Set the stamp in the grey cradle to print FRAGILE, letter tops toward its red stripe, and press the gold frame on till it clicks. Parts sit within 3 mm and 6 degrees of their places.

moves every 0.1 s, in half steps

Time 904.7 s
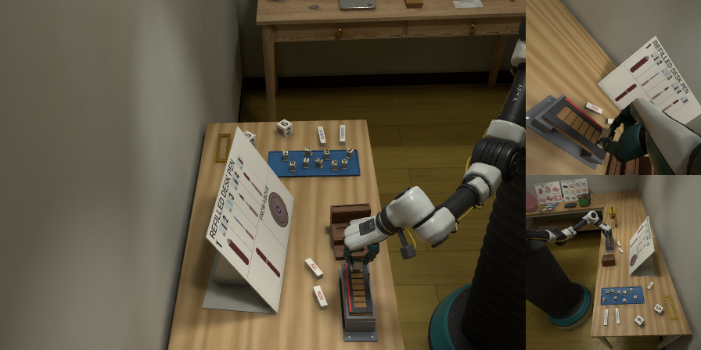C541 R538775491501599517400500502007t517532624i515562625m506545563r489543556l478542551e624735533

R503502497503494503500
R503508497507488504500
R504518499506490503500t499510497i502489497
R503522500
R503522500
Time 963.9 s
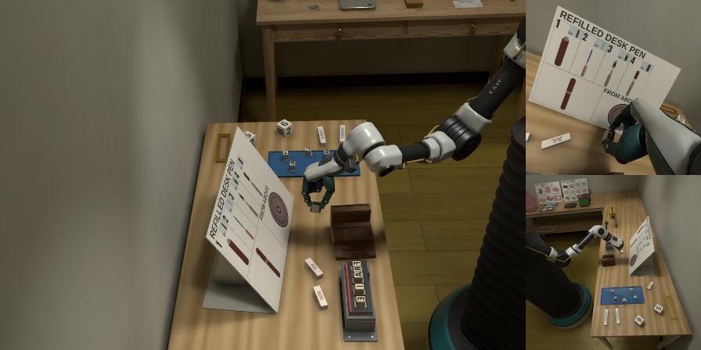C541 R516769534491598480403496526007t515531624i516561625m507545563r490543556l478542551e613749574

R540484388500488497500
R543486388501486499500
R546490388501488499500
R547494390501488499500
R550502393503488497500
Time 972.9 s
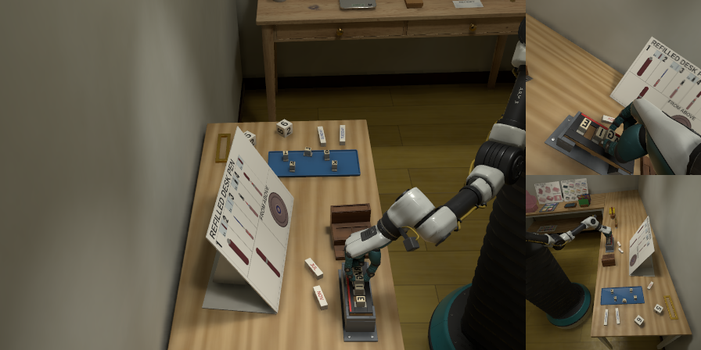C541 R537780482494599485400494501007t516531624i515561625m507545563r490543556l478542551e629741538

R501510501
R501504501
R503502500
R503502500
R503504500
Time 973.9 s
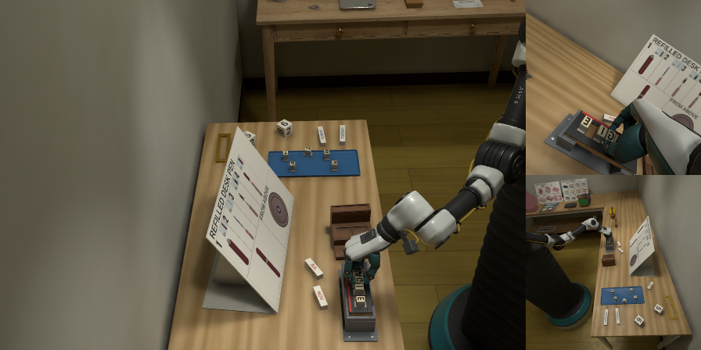C541 R537783483494599485400494501008t515530625i516560625m507545563r490543556l478542551e629741538

hold
R503498500
R503496500500500497500
R503496500499500493500
R503496500499500490500t500513496
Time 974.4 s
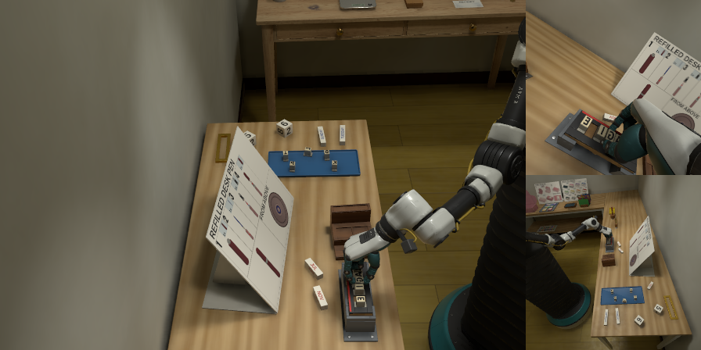C541 R537782483497599484400497501008t515530625i516560625m507545563r490543556l478542551e628741538

R504496499500500492500
hold
hold
hold
Rt502511497i502489497
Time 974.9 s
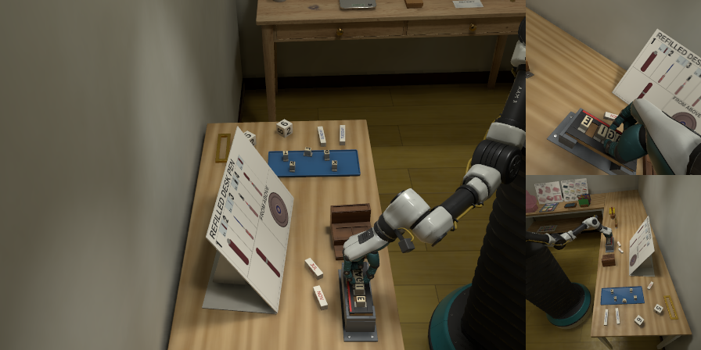C541 R538782482500599485400500501007t515531624i515561625m507545563r490543556l478542551e627740538

hold
hold
R503496500496500501500
R503496500493500501500
R503496500493500501500
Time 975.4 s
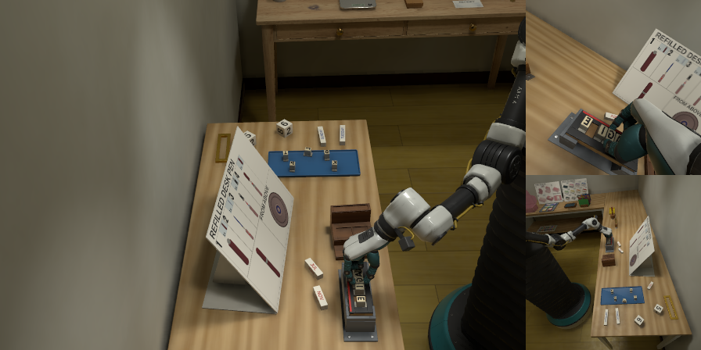C541 R538782482499598482400500501007t515531624i516561625m507545563r490543556l478542551e627741539

R503496500
R503500500
R503502500
hold
hold
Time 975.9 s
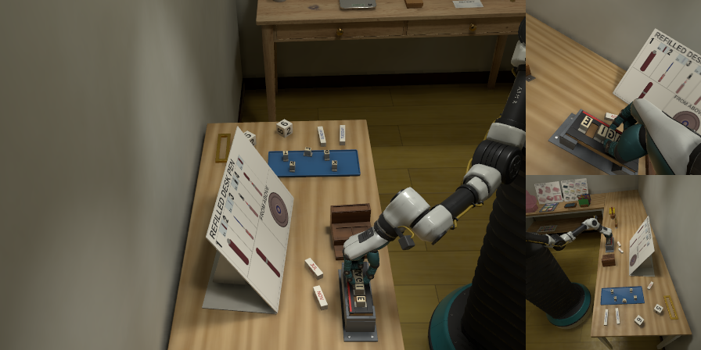C541 R538783482499598481400499501007t515531624i516561625m507545563r490543556l478542551e628742539

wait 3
R503496500
R503494500
hold
hold
R503498500
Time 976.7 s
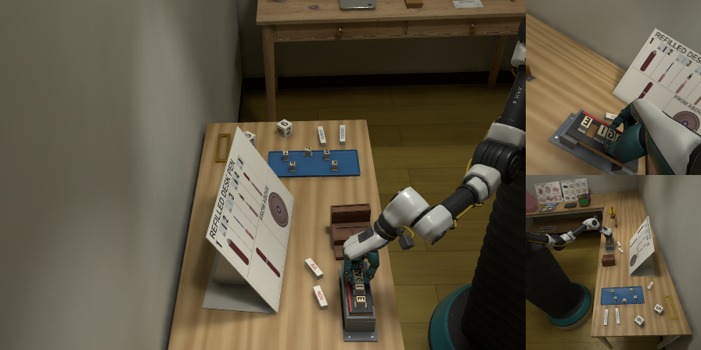C541 R538782482499598481400500501007t516531624i516561625m507545563r490543556l478542551e628742539

R503500500
hold
hold
hold
hold
hold
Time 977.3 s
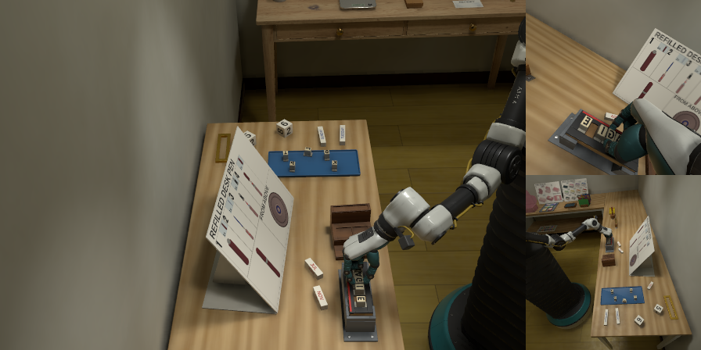C541 R538783483499598481400499501007t516531624i516561625m507545563r490543556l478542551e628742539

R503496500500502500500
R503492500500504500500
R503492500500504500500
R503494500
hold
R503500500
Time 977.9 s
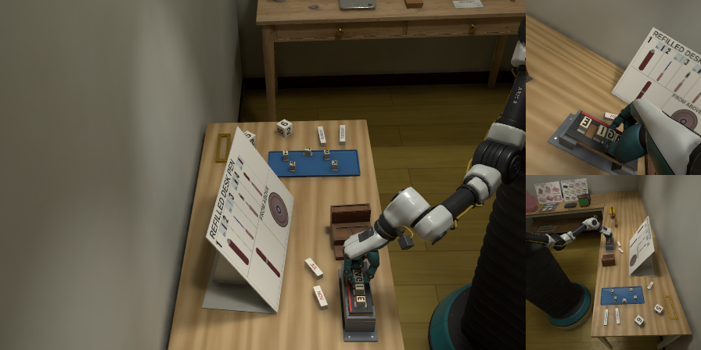C541 R538782483499598481400500503007t516531624i516561625m507545563r490543556l478542551e628742539

R501500499506500500500
R503502497510500499500
hold
R504498499503500500500
R503496500
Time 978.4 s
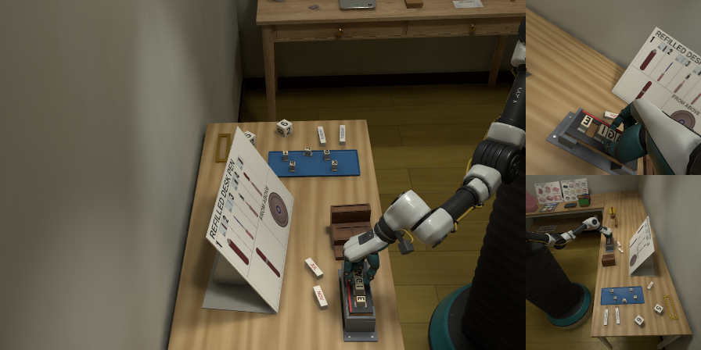C541 R538783482500599485400500503007t516531624i516561625m507545563r490543556l478542551e627740538

hold
hold
Rt500505499i500494499
Rt500499500i500499500
Rt500498500i500502500
Rt500496500i500504500
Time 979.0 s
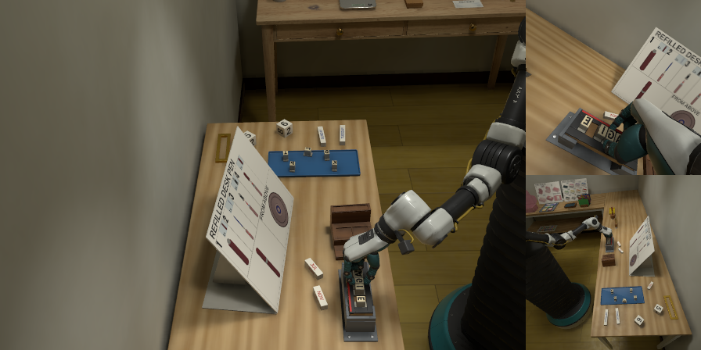C541 R538783483499599485400500503009t515529624i516563626m507545563r490543556l478542551e627740538

hold
Rt500499500m500500501r500500501l500500501
Rm500500502r500500503l501498503
Rm500499507r500499503l500499503
R503488500t500499500m500499505r500498506l500498505
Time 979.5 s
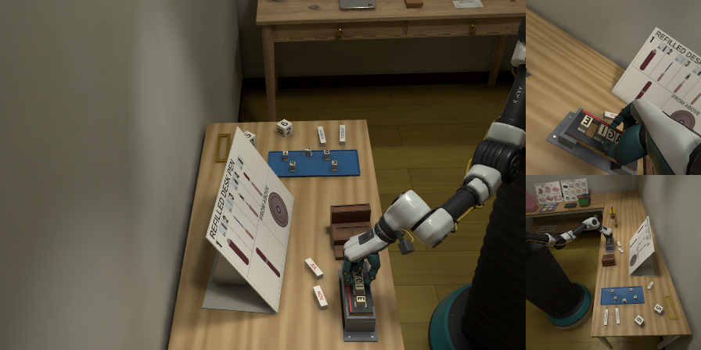C541 R538783483499599485400500503013t515527624i515566626m507544568r490542559l478541554e627740538

R503472500r500499504l500499503
R500456508m500499504r500501504l500500503
R492448527497502500500r500500502l501500502
R480450555t500496500i500505499r500500502
R468458583497504500500m499501502
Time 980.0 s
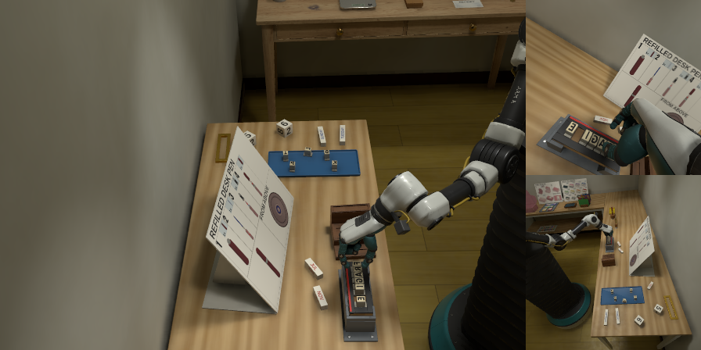C541 R535773490499599483400500504016t515525624i515569625m507543573r490541565l479539558e626741540

R460470601497504500500r500499501l500500501
R460480609497504500500r500499501
R461490611497504500500
R463496612499504501500
R466498612
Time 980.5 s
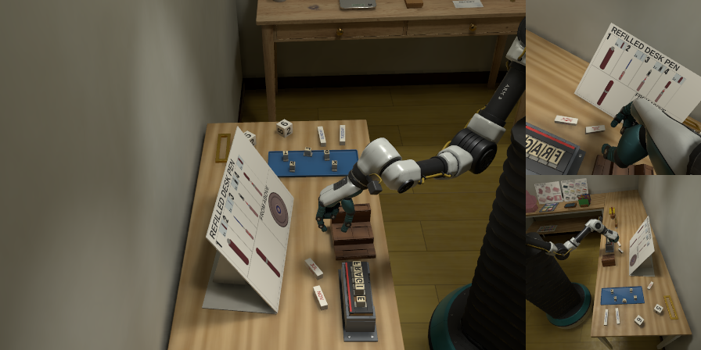C541 R524770517498598481400500508020t515523624i516571625m506543574r490540566l478539559e618747558

R468502615500502503500
R470502614499504501500
R471504615
R474504615501504501500
R477506615501504501500
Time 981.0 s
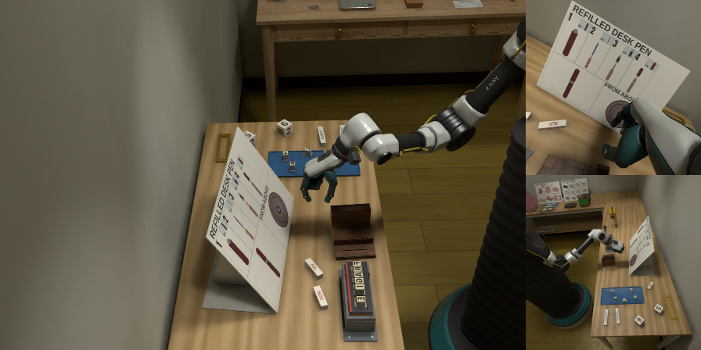C541 R516772547497598481401499511020t515523624i516571625m506543574r490540566l478539559e612749585

R481508614
R484512617501504501500
R488518616501504501500
R491520616500504500500
R494520616501504499500
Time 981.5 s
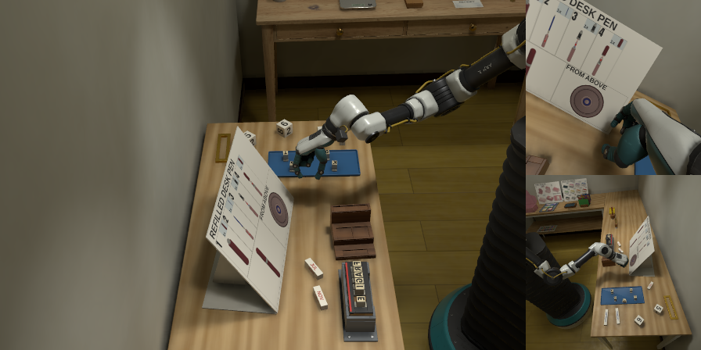C541 R512777576496598481401499514020t515523624i516571625m506543574r490540566l478539559e611742614

R495520617503506500500
R498520615503506500500
R501522617501504499500
R504522615501504499500
R507522615501506499500
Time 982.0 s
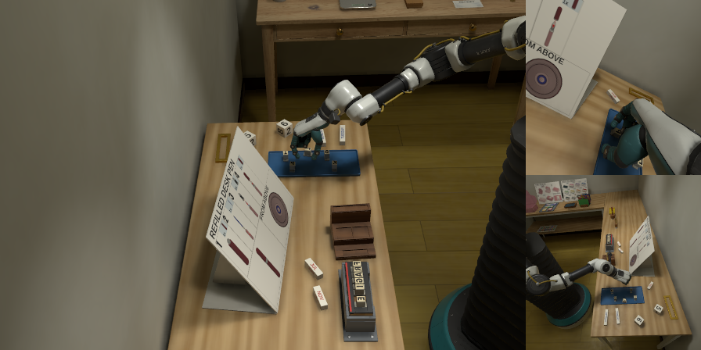C541 R511783606496599483402499518020t515523624i516571625m506543574r490540566l478539559e613727638

R508520608501506499500
R510520598501504499500
R510518584501504499500
R512518565500504500500
R511516550
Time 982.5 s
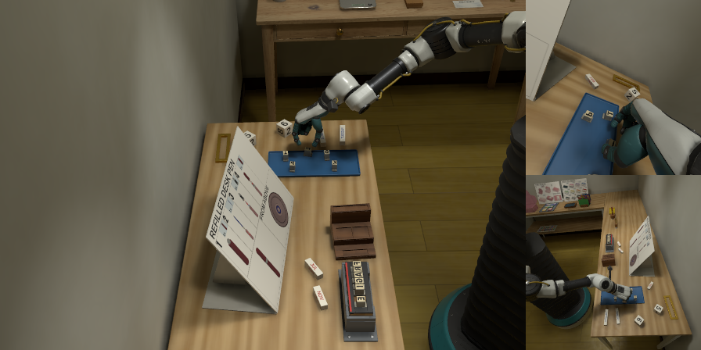C541 R513789628496599483402500521020t515523624i516571625m506543574r490540566l478539559e614714648

R510512534499502501500
R508506520
hold
hold
hold
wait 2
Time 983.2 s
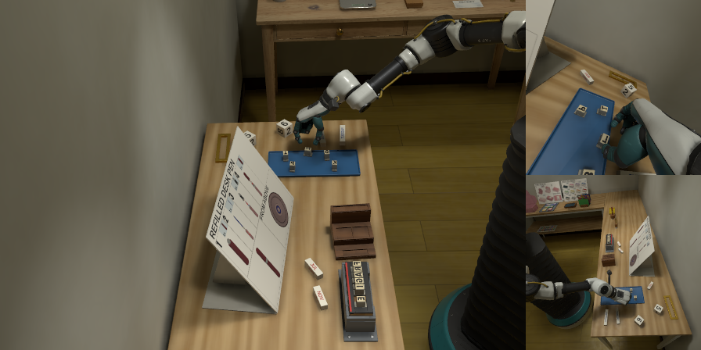C541 R514791632496598483402500522020t515523624i516571625m506543574r490540566l478539559e615713649

hold
hold
R504496496
hold
R504496496
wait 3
R503504500
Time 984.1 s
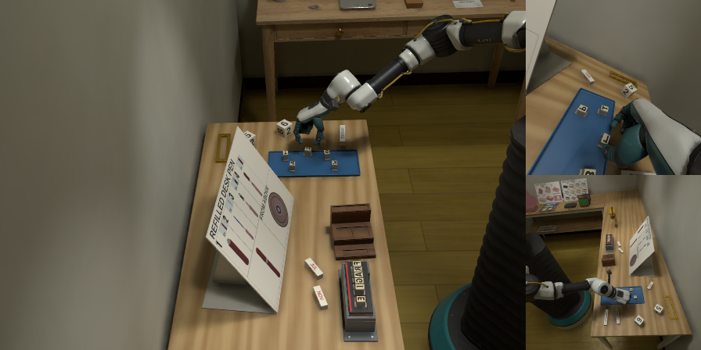C541 R514791631496598483402500522020t515523624i516571625m506543574r490540566l478539559e615713649

R503514500501500499500
R501524499
R502526496
R503522497
R503514497t500505500i500497500
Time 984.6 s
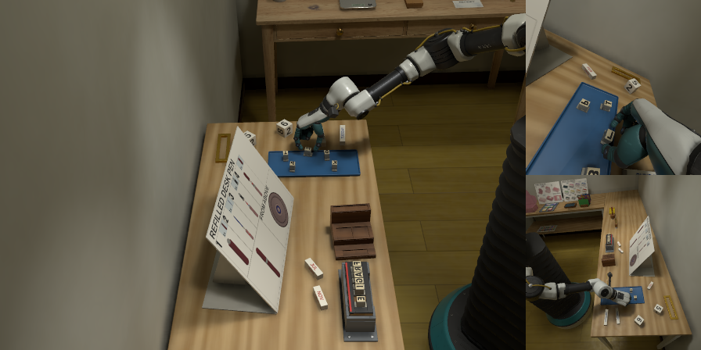C541 R514797631497599483402500522019t515523624i516571625m506543574r490540566l478539559e616721645

R501506499
hold
Rt500504500i500497500
Rt500504500i499497500
R503496497i499497500
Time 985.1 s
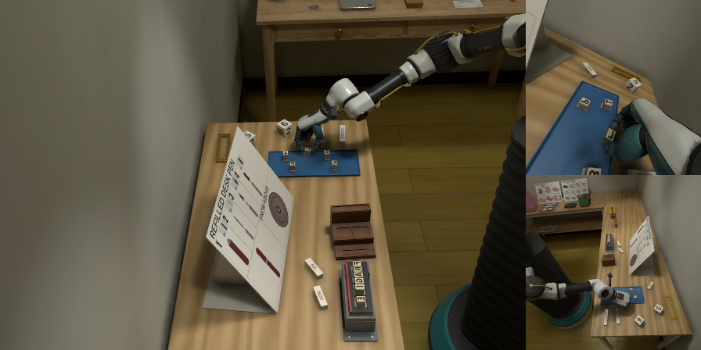C541 R514798631497599483402500522010t515530624i515567625m506543574r490540566l478539559e616723644

Rt500503500i500497500
Rt500503500i500496500
Rt500504500i500496500
Rt499500500i499500500
R501488499t500504499i501496499
R503472500t501508497i502492497m500500497r500500497l500500498
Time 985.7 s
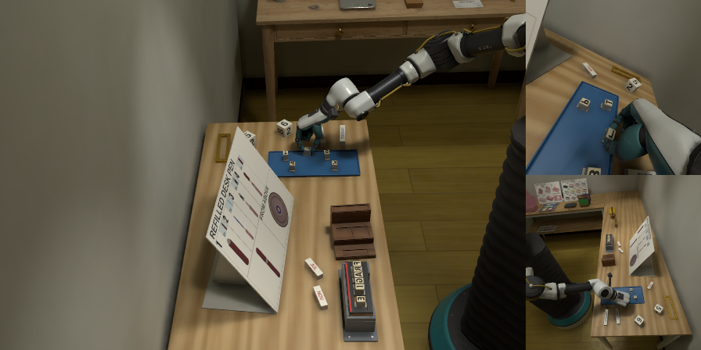C541 R514797631496599483402500522006t515533624i516565625m506543574r490540565l478539559e616722644

R502454490t501511497i501489497l501500497
R501444475499498501500t501510497i501490497m500500497r500500497
R500442445497494503500m500500497r500500497l501501498
R500448415494490505500m500500497l500500498
R499458394494490505500m500500497r500500497l500500498
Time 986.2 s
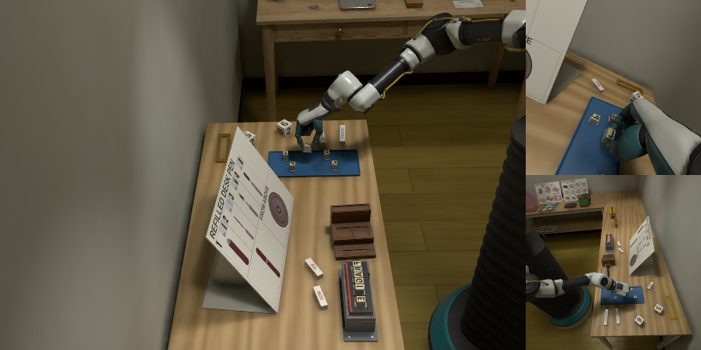C541 R514785619494598481402498517005t515533624i516564625m506544568r490540561l479540555e614711649

R499466383493492504500
R498474378493494504500m500500497r500501497l500501498
R498478378494494505500
R497480377496494507500m500500497l500501498
R495482378497496506500m500501498r499501498l500501498
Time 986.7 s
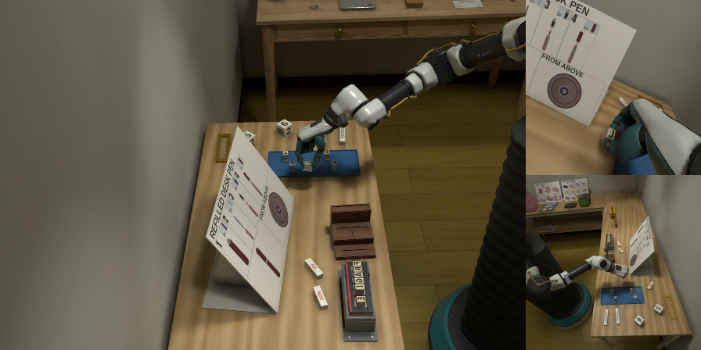C541 R513780589491597476401494513005t515533624i516564625m506544564r490541557l478541552e615730636

R494484380497496503500
R494484380497496503500
R494484380m500501499r500502499
R494486380
R495484378501498501500
